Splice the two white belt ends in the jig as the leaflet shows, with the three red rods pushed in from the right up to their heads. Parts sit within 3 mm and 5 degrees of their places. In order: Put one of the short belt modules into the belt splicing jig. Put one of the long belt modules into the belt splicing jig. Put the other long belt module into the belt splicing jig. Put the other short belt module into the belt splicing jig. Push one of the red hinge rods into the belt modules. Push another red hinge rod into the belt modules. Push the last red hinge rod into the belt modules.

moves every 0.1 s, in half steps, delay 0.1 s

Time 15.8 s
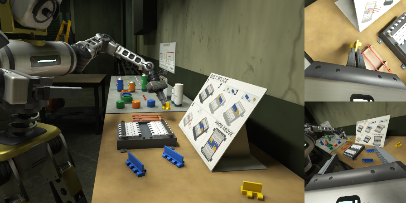C514 R452522373559516579579507439110e368565327 L517572524540582459428501431004e430495553

L446486406500536500500
L452486403500536500500
L454488400499536501500
L456490399499536501500
L459488402500534500500
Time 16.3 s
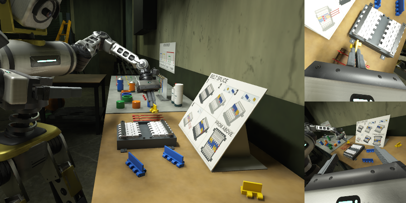C514 R452522373559516579579507439110e368565327 L502568498523582448409500459004e429492553

L465494416500530500500
L472502437499524501500
L485514463499512501500
L496524487500504500500
L500520500
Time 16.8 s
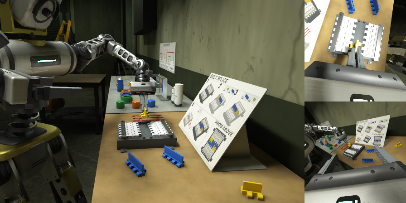C514 R452522373559516579579507439110e368565327 L494568478510582444402500483004e437496553

L501510501
L500506500
L500506500
hold
hold
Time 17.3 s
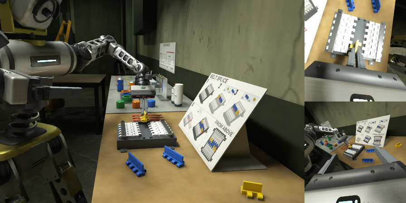C514 R452522373559516579579507439110e368565327 L494572478510582444401500483004e438497553

L500500500
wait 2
L503504497
L506508494
L508508494
L508508494
L506514497500502500500
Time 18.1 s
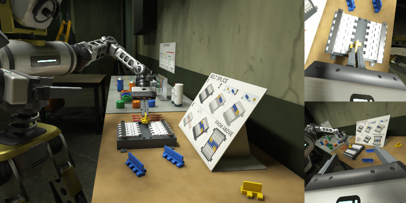C514 R452522373559516579579507439110e368565327 L495573477510582444401500483004e440499552

L501520499
L499524501
L499522501
L500512500
hold
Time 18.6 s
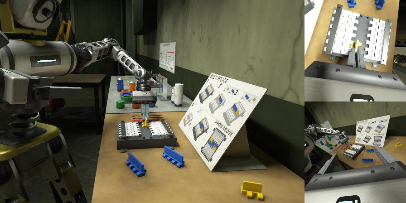C514 R452522373559516579579507439110e368565327 L495578477509582444401500484004e443501552

hold
L499504501500500500512
hold
hold
hold
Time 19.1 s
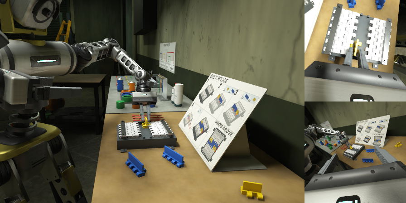C514 R452523373559516579579507439110e368565327 L495579477509582443401500484016e442501552

hold
hold
L501474499
L501452490500498500504
L502462455503492500500
L504488418504484501506
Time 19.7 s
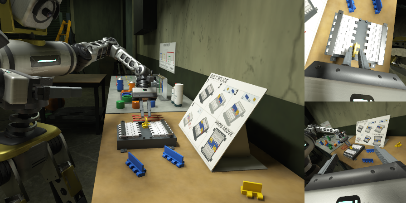C514 R452522373559516579579507439110e368565327 L495573475510582444402500482020e441500552

L515502401504480501500
L526504401504480501504
L526502401504478501500e591600446
L526502401504476501505e591586432
L539504405503476500500
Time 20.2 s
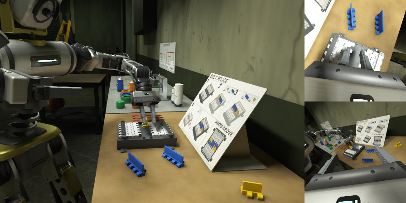C514 R452522373559516579579507439110e368565327 L500573448519585451406500465034e460521545

L555508414504478501505
L561514423503478503500
L557522432503478503500
L539530457503482503500
L519532480501490501500
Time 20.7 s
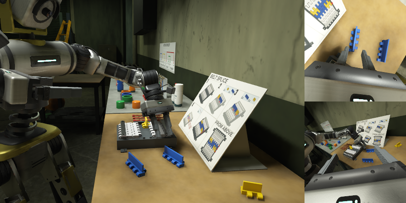C514 R452523373559516579579507439110e368565327 L515577427526587458416500446039e480538521

L507522496500496500500
L501508499
hold
hold
hold
L504512496500500500494
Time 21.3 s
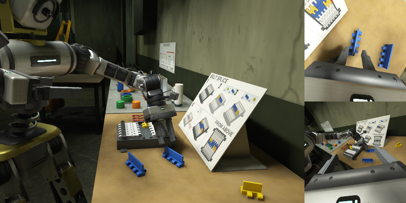C514 R452522373559516579579507439110e368565327 L516580426527587460417500444039e481540517

L508524489500498500486
L510530487
L510528487500500500495
L510524487
L507520490
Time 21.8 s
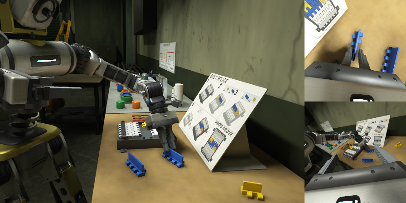C514 R452522373559516579579507439110e368565327 L519587423528587460418500443020e481543514

L504512496
L501504499
hold
L500500500500500500480
hold
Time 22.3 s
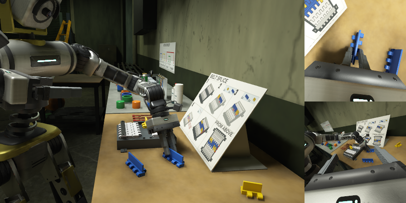C514 R452522373559516579579507439110e368565327 L519589422527587460418500443018e482544512

hold
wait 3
L500476500500502500500
L499450501500506500500
L489432514500514500500
L479428533500520500500
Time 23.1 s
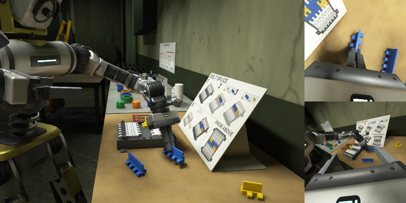C514 R452522373559516579579507439110e368565327 L519584422527587459417500445004e483542513

L468444556500524500500
L457466573500528500500
L452480584500528500500
L452484587500524500500
L452486587500522500500
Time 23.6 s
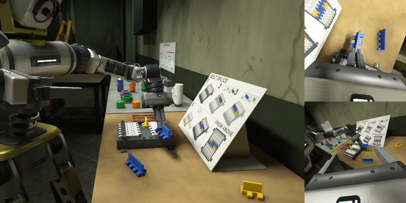C514 R452522373559516579579507439110e368565327 L508570440516587454406500467004e471529535

L453490583501522501500
L462498569501518501500
L473508549500514500500
L486516526
L497520509
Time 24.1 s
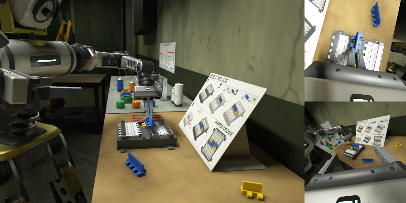C514 R452522373559516579579507439110e368565327 L499569458509587452402500483004e458517547

L500518500501500501500
L500510500
L500506500
L500506500
hold
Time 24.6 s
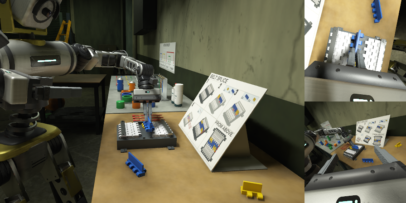C514 R452522373559516579579507439110e368565327 L498573459508588452401500484004e457517547

hold
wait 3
L501502501
L500506503
L500514503
L499520501
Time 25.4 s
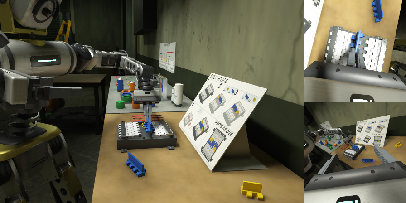C514 R452522373559516579579507439110e368565327 L498574459508587452401500483004e457517547

L500522500
L500520500
L499514501
hold
L501502501500500500500
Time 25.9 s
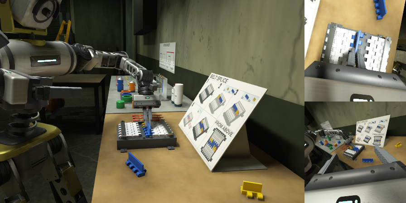C514 R452522373559516579579507439110e368565327 L498579459508587452401500483004e457518547

hold
hold
L501502501500500500512
hold
hold
hold
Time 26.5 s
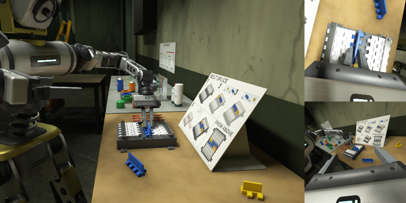C514 R452522373559516579579507439110e368565327 L498579459508587452401500484016e457518547

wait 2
L500474500
L501450496500498500504
L504444476500492500500
L509454450500486500505
L516484426501482501500e564550451
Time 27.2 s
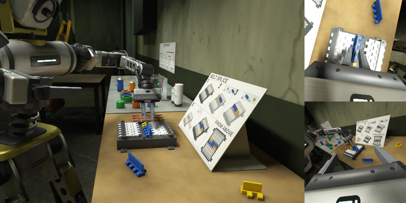C514 R452522373559516579579507439110e368565327 L499570456510587452402500479025e461520545

L515512409503480500504
L502524402501482499500
L484528404500482500505
L467528410500480500500
L455528415501478501504
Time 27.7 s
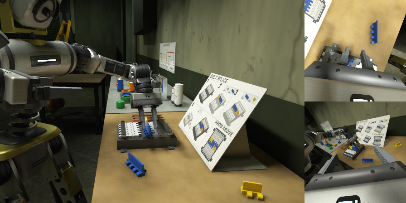C514 R452522373559516579579507439110e368565328 L500573434517588456407500464034e476534528

L450526422501480501500
L451524430500482500500
L458518448500486500500
L470512468500490500500
L484506485
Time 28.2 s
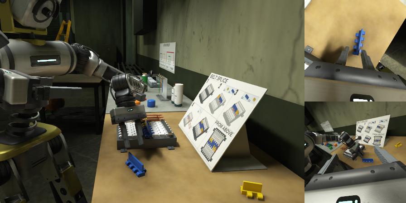C514 R452522373559516579579507439110e368565328 L487579414524589460414500449038e483548505

L494502494499500501503
hold
L501500501500500500500
hold
hold
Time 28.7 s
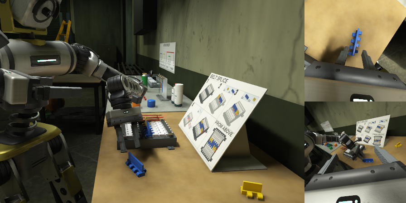C514 R452522373559516579579507439110e368565328 L485580412525589461415500447041e483549503

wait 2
L504512496500500500492
L508524491500500500484
L510530487
L510530487500500500495
L508526489
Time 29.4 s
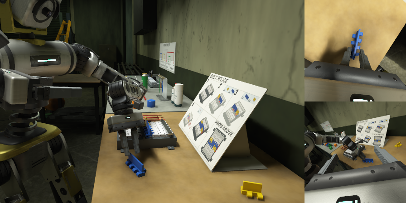C514 R452522373559516579579507439110e368565328 L487585410525589461415500447020e482551502

L506520491
L503510494500502500500
L501504499
hold
L500500500500500500480
